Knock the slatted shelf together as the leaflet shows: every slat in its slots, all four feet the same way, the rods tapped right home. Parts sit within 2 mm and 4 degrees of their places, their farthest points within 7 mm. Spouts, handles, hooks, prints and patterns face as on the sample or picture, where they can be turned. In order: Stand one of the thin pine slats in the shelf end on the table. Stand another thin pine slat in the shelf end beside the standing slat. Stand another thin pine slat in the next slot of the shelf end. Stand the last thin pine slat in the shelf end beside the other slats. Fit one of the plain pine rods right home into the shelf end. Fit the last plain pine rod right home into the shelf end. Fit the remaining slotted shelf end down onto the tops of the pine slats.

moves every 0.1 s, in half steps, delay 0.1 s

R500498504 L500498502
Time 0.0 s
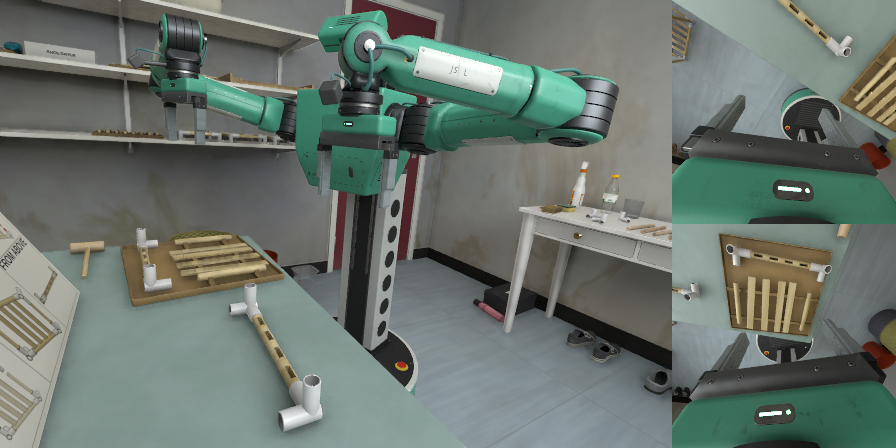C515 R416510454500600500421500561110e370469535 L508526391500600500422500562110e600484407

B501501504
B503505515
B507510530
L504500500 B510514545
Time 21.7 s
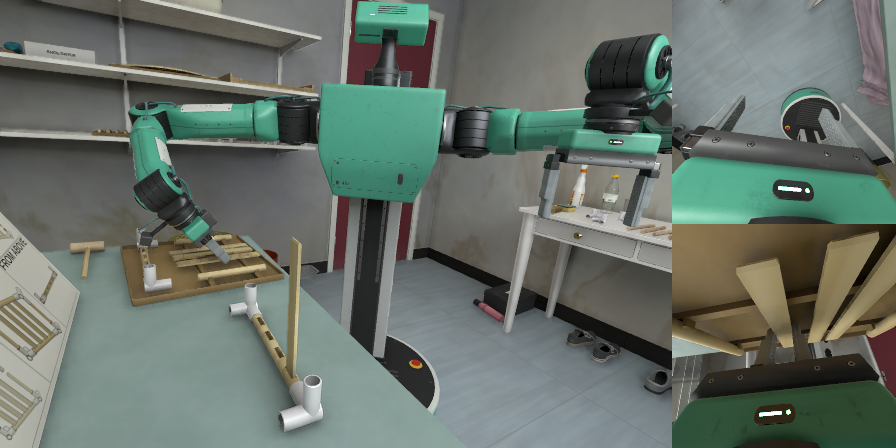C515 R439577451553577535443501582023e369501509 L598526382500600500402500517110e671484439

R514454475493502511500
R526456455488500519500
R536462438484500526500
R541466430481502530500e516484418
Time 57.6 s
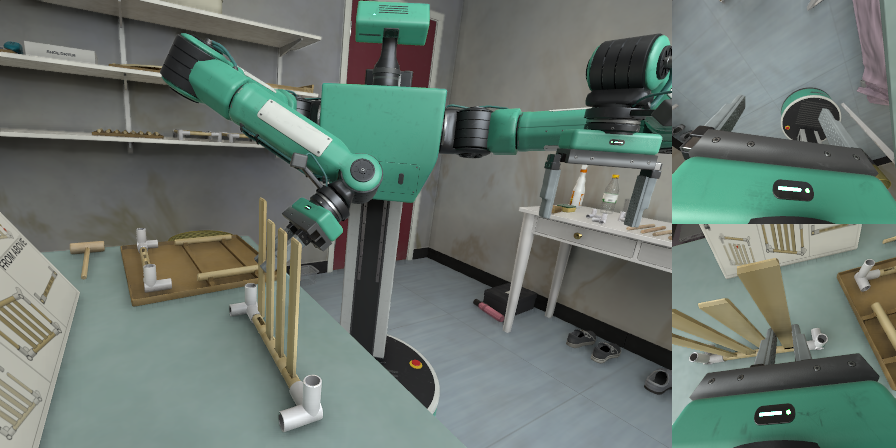C515 R475554381433564463451499587023e433476427 L598526382500600500402500517110e671483439

R498520504500500498500
R498522504
R498522502502500498500
R500522502
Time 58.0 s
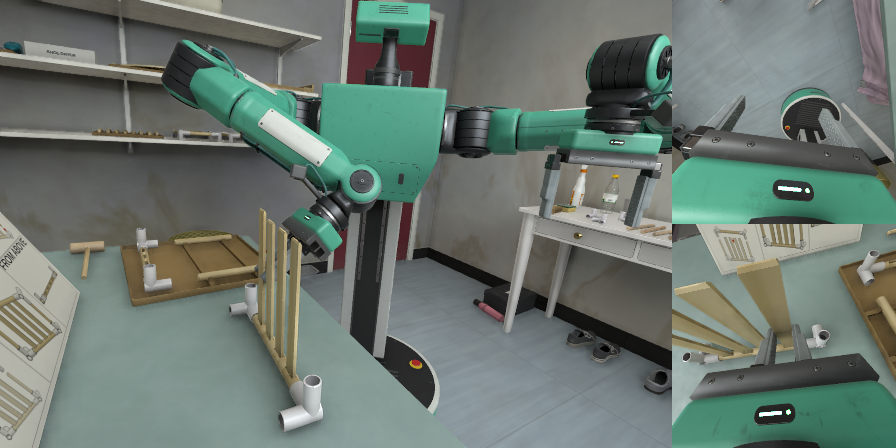C515 R475558382433564463452500588023e433478427 L598526382500600500402500517110e671483439

R500516502502500496500
R498518502
R498518502
hold
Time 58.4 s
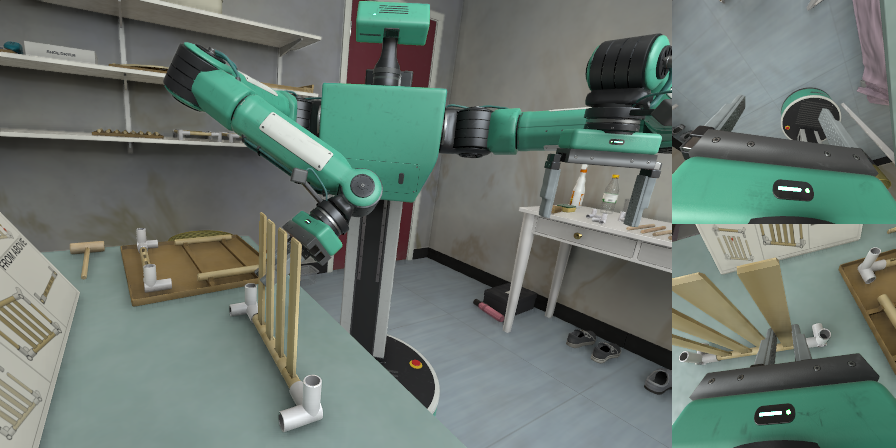C515 R476559382432564463452500588023e434479426 L598526382500600500402500517110e671483439

R498516502
R498514502
R498508502502498496500
R498504502502498498500
R498502502
R498500502
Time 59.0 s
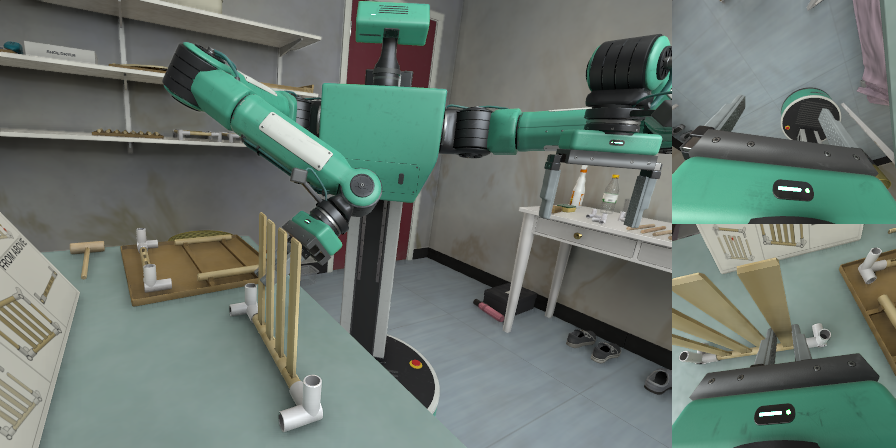C515 R476559382433564463452500588023e434479427 L598526382500600500402500517110e671483439

R498500502500500500500
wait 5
R498500502502500500500
hold
R498500502502500500510
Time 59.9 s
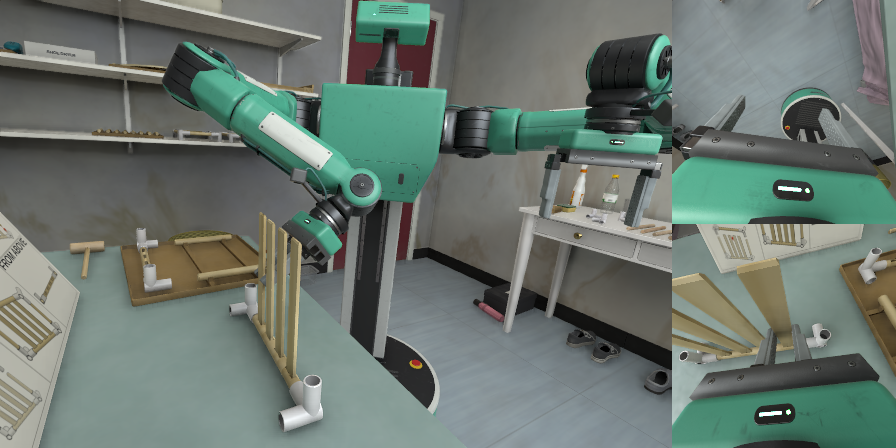C515 R476559381433564463452500588023e434479427 L598526382500600500402500517110e671483439

R498500502500500500509
hold
hold
hold
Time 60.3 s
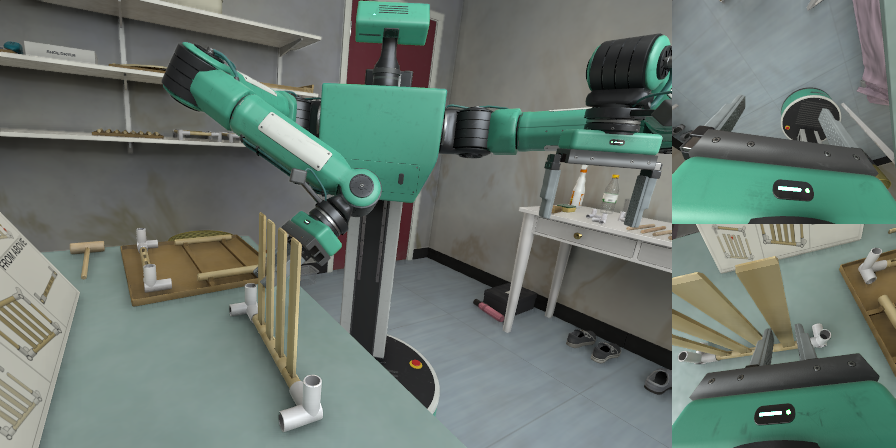C515 R475559381433564463452500588032e434479427 L598526382500600500402500517110e671483439

R500498502
R502496504
R511492509
R519488514500500498500
R528486521502500496500
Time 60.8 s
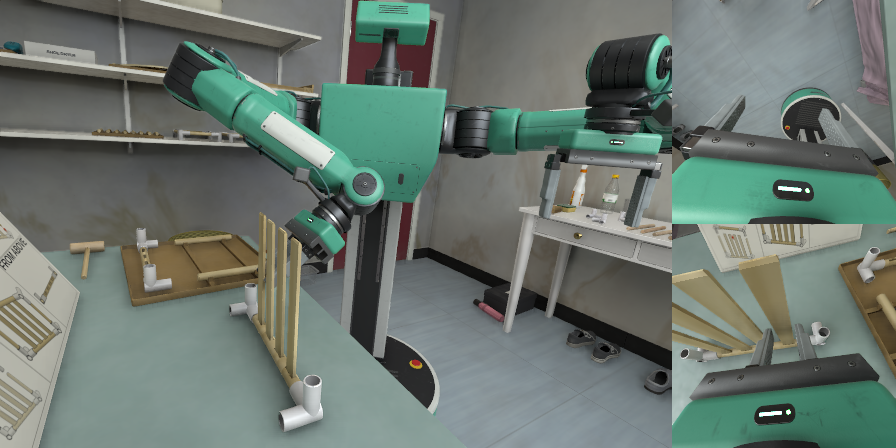C515 R477558382433564463452500588032e435479426 L598526382500600500402500517110e671483439

R529484527503500494500e516478498
R515484531509500487500e503466506
R499488534512500481500e468470517
R483494536516498474500
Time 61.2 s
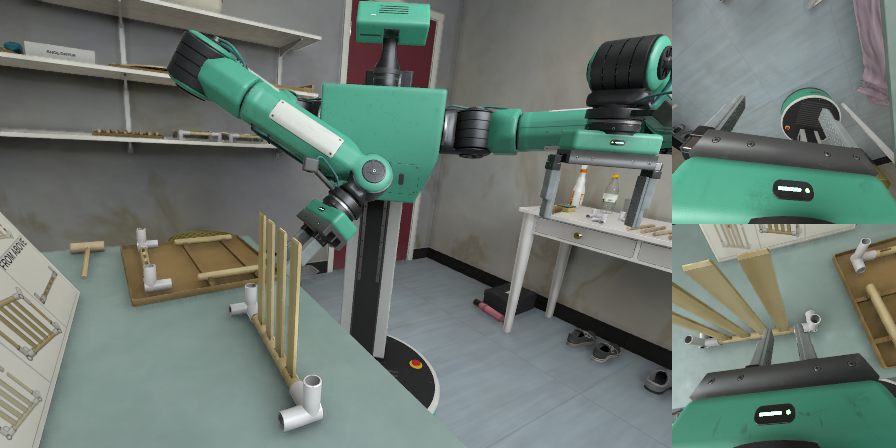C515 R482555388438571466451499587032e436474427 L598526382500600500402500517110e671483439

R474496537519498470500
R470496537521498468500
R472496537519500468500
R474496539519500468500e412526549
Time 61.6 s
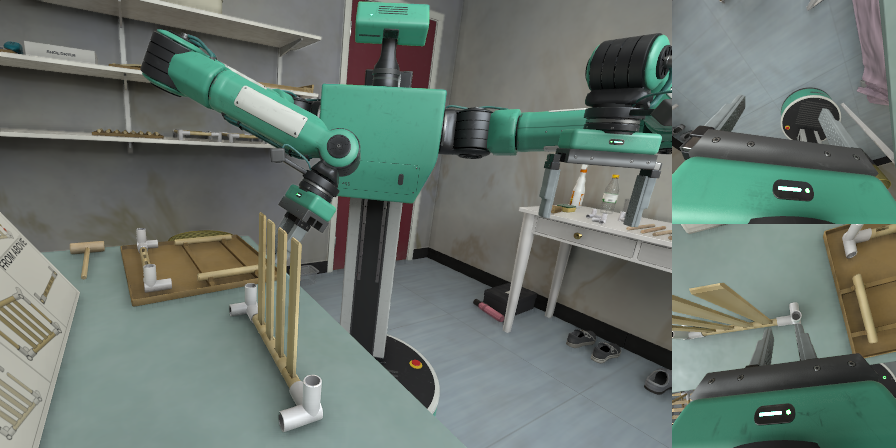C515 R477554396456587476450498586032e420473434 L598526382500600500402500517110e671484439

R474496539519498468500e415534553
R472496539521498468500
R472496537521498468492
R472500537519498468500
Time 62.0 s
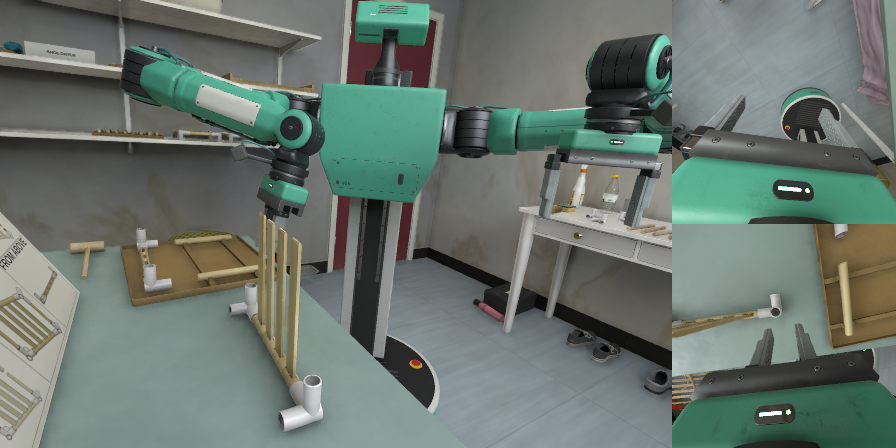C515 R471553403478597489448498586032e402478446 L598526382500600500402500517110e671483439

R472506537519498468500
R474512539519500470500
R474518539521500470500
R474522539519498468500
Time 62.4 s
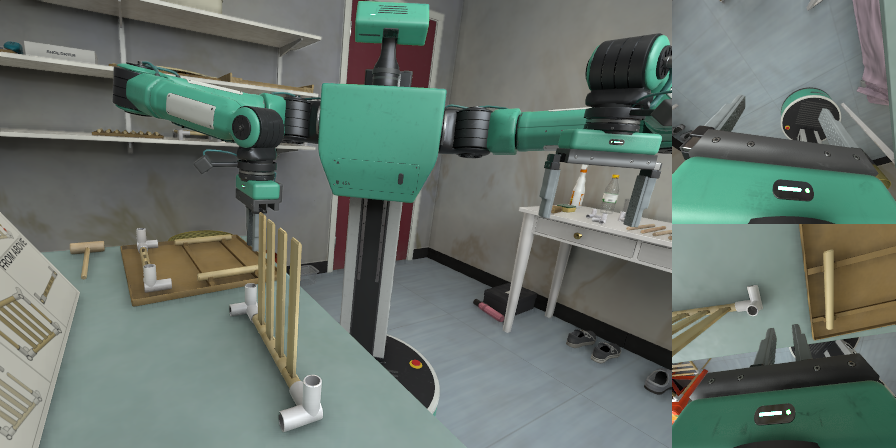C515 R466555411502600503447498585024e389484459 L598526382500600500402500517110e671483439

R472524539519498468500
R472524539519498468500
R474522537521498468500
R474522537521498468500
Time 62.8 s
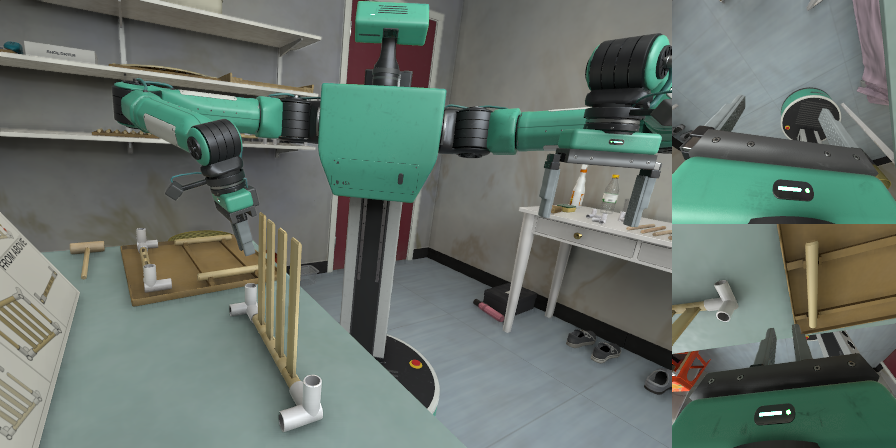C515 R460561419526595518445499584024e380491472 L598526382500600500402500517110e671483439

R474522537519498470500
R475520537517498470500
R477518532515498472500
R482518524512500481500
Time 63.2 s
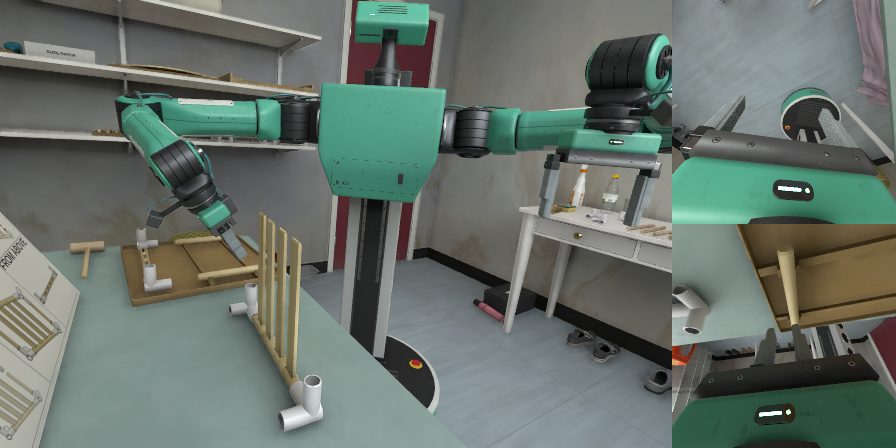C515 R454565427546583531444500583024e375498482 L598526382500600500402500517110e671483439

R488516517509500487500
R495514509
R498514504
R500510502
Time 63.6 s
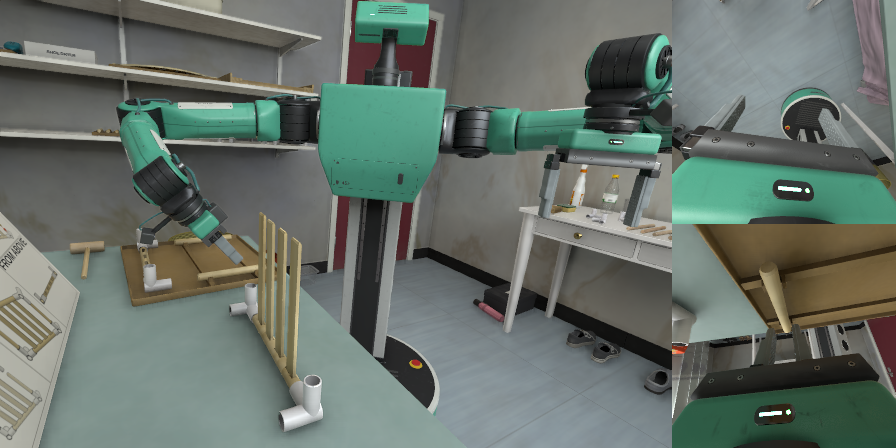C515 R452569429553577535444501583024e374501486 L598526382500600500402500517110e671483439

R500506502e503498492
Re503496492
R500500502500500500500
R500500502
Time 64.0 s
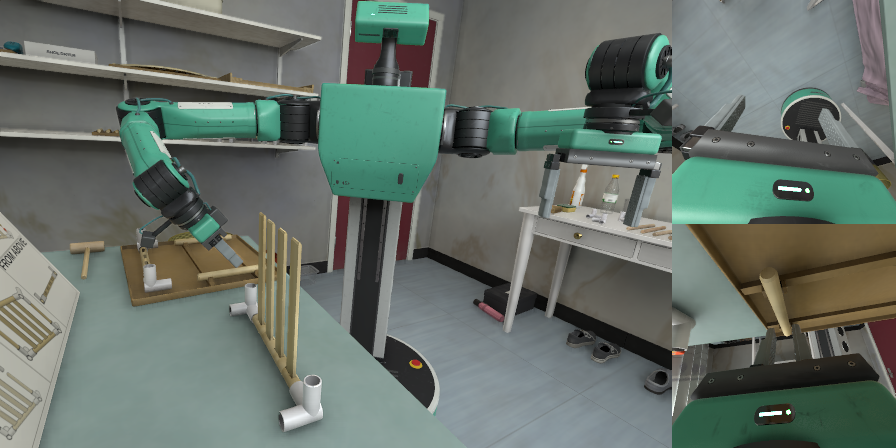C515 R452570429553577535444500583024e374501486 L598526382500600500402500517110e671483439

hold
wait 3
R502498500
hold
hold
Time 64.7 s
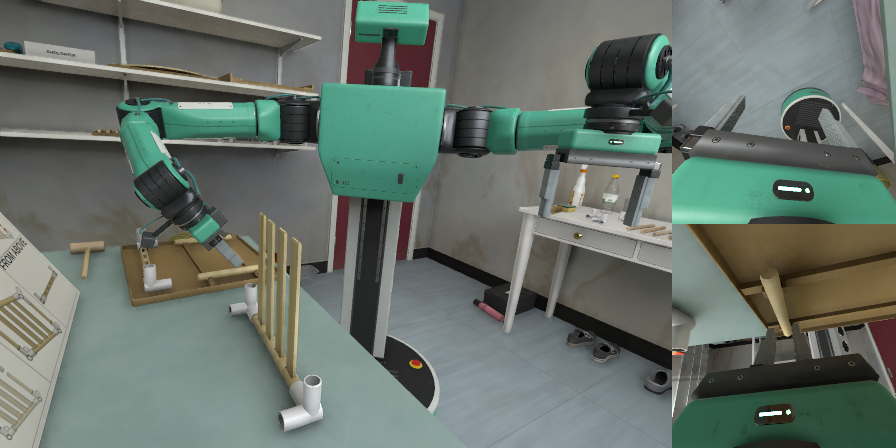C515 R452571429553577536444500583024e374501485 L598526382500600500402500517110e671483439

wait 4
R500500502
R500502502
R498506502
R498510504
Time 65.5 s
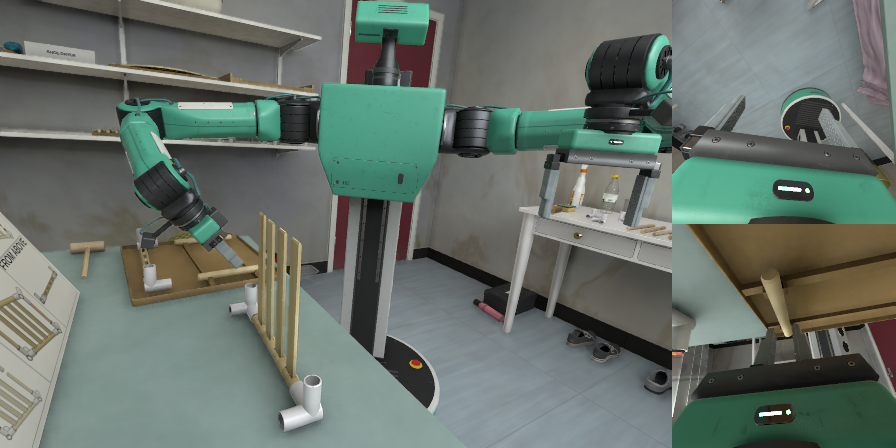C515 R452571429553577536444500583024e374501485 L598526382500600500402500517110e671483439

R498516504498498500500
R498520504
R498520502498500500500
R498518502
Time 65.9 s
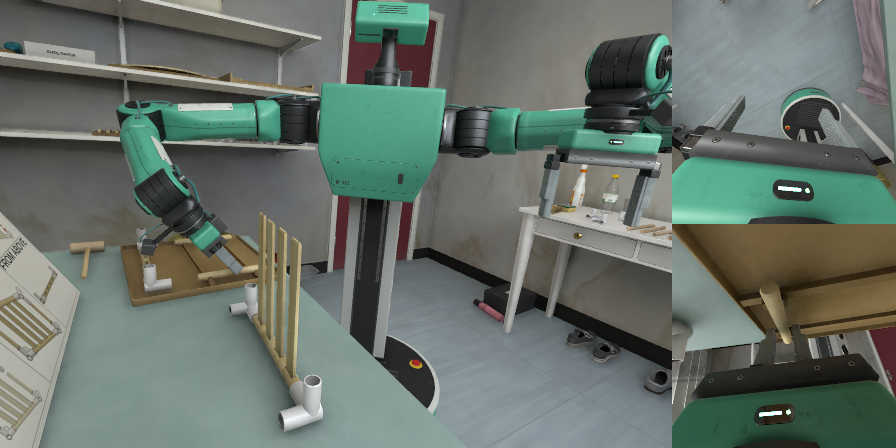C515 R451575430552578535443501582024e374502485 L598526382500600500402500517110e671483439

R500514502
R500508502
R500504500
hold
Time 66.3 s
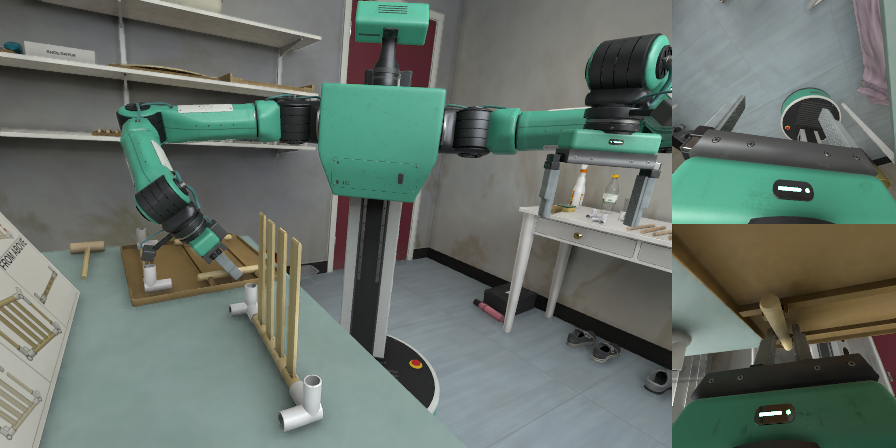C515 R451578430552578535443501582024e375503485 L598526382500600500402500517110e671483439

hold
R500498502500500500483
hold
hold
hold
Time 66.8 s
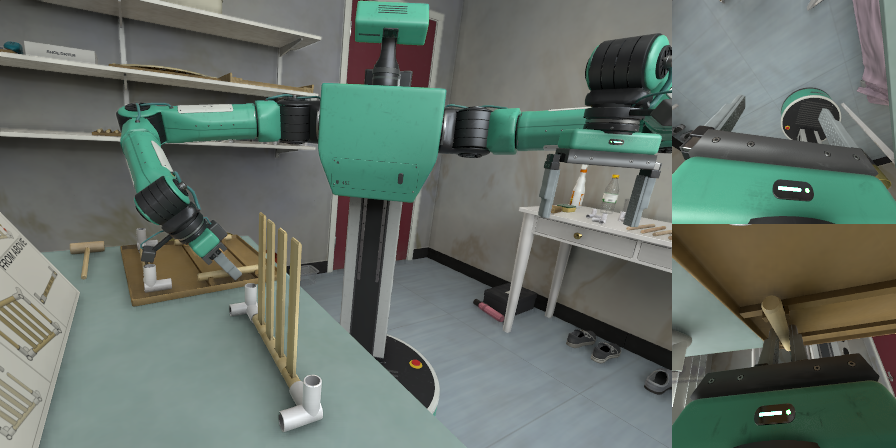C515 R451578430552578535443501582015e375504485 L598526382500600500402500517110e671483439

hold
R500498502
R500494502
R500482502
R504470500498500502500
R513458493497500506500
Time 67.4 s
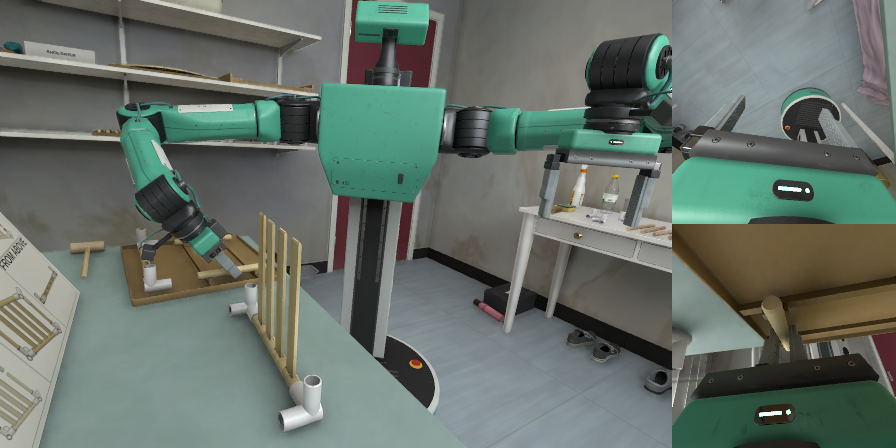C515 R451576430552578535443501582014e375503485 L598526382500600500402500517110e671483439

R526450481493500511500
R547448465490502517500e517470452
R564452453484502526500e531462427
R575454446481502530500
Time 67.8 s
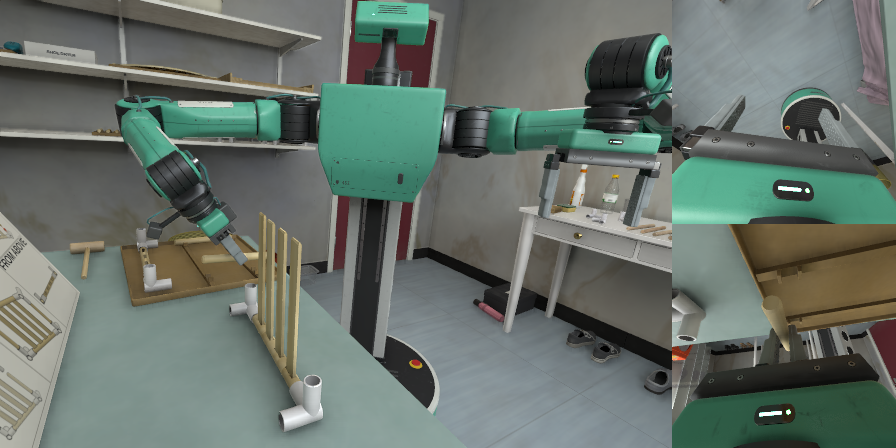C515 R457567425546583531444501583014e376499480 L598526382500600500402500517110e671483439

R579454444479502532500
R579452442479502532500
R576454440479502532500
R572456437479502532500e589442405
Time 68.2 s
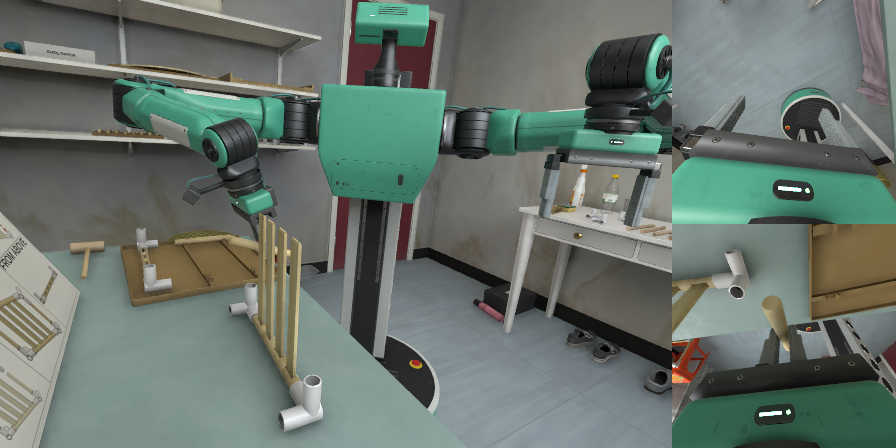C515 R474557413525595517445499583014e387490461 L598526382500600500402500517110e671484439

R566462435479502532500
R553472430479502532500
R542482421479502532500
R532488416479502532500
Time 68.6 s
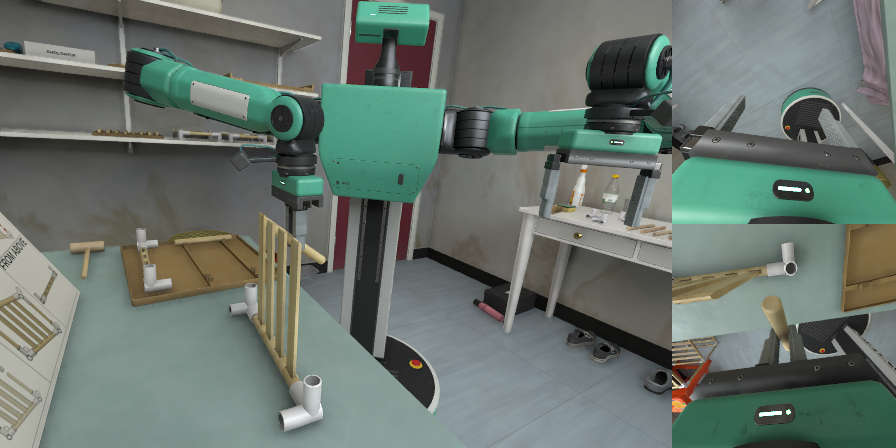C515 R488550398500600503446498584014e407478442 L598526382500600500402500517110e671484439

R528492415477502532500
R526492415477502532500
R524490415479502534500
R524490415479502534500
